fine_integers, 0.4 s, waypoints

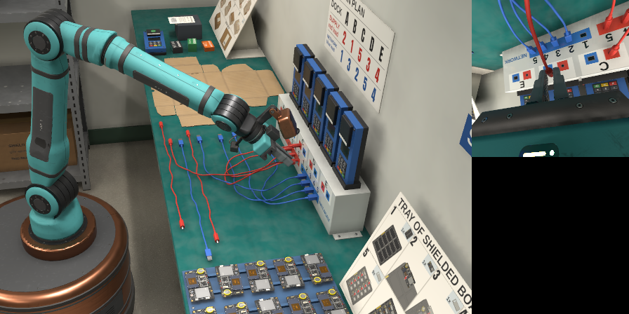R 766 -356 139, 73 -15 -67, 20 98 -1, 12. Base. Camera 305 -1656 1098, 19 80 -57, 98 -21 3
76609,-35551,13925,2219,22921,-1139,1151,0,0,0

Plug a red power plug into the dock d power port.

79670,-34402,11304,-29,22920,17,49,-3,-1,-1
